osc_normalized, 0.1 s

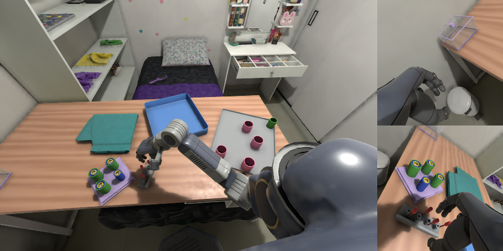R 436 -24 106, -1 2 -100, 68 73 1, 51, tips 15 13 125, 24 80 126, 6 80 126, -10 40 66, -21 39 60. L 342 495 166, 0 0 -100, -61 -80 0, 29, tips 14 -25 124, 24 -69 125, 6 -69 125, -10 -40 66, -21 -39 60. Base. Head -26 49. Camera 103 -33 665, 59 -29 -75, -44 -90 0

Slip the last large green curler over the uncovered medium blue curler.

[-0.006, -0.152, 0.002, -0.001, 0.000, -0.069, -0.07, 0.000, 0.000, 0.000, 0.000, 0.000, 0.000, 0.000, 0.000, 0.000, 0.000, 0.000, 0.000, 0.000, 0.000, 0.000, -0.001, -0.002, 0.001, 0.000, 0.000, 0.000, 0.39, 0.000, 0.000, 0.000, 0.000, 0.000, 0.000, 0.000, 0.000, 0.000, 0.000, 0.000, 0.000, 0.000, 0.000, 0.000, 0.000, 0.000, 0.000, 0.000, 0.000]
